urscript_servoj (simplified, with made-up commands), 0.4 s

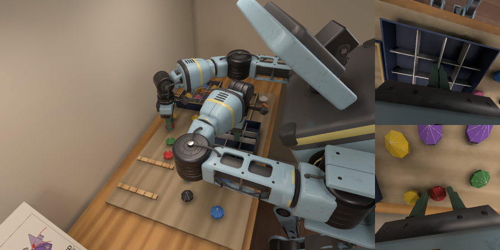R joints 125 5 -96 48 -84 88 -156, 654 -66 37, 0 0 -100, -32 95 0, 49. L joints 122 5 -86 110 92 -94 106, 355 -53 52, 0 1 -100, -2 100 1, 1. Torso joints 346. Base. Camera 231 609 693, 34 -68 -65, -92 -38 -9
right: servoj([2.1737, 0.0935, -1.6763, 0.8451, -1.4602, 1.5303, -2.7238])
right: rq_move(142)
left: servoj([2.1229, 0.0822, -1.5067, 1.9235, 1.6041, -1.6346, 1.8585])
left: rq_move(253)
set_torso([0.346])
set_base([0.000, 0.000, 0.0000])

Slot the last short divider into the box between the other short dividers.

right: servoj([2.1703, 0.0942, -1.6773, 0.8466, -1.4620, 1.5272, -2.7232])
left: servoj([2.1002, 0.0824, -1.5305, 1.9261, 1.5734, -1.6178, 1.8593])
left: rq_move(255)
set_base([0.000, 0.000, -0.0002])
